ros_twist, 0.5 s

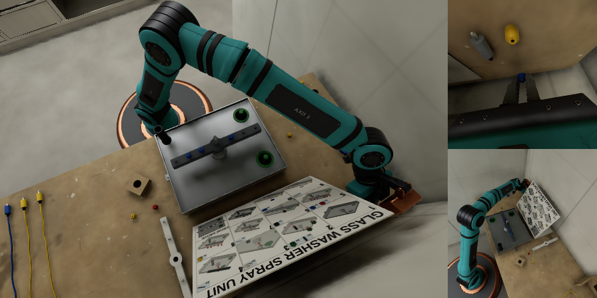R 782 620 39, 63 15 -76, -24 97 0, 15. Camera 725 220 712, -36 6 -93, 29 95 -6

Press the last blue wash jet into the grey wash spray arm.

twist: {linear: {x: -0.002, y: 0.000, z: 0.022}, angular: {x: 0.00, y: 0.00, z: 0.00}}
gripper: {position: 0.000}
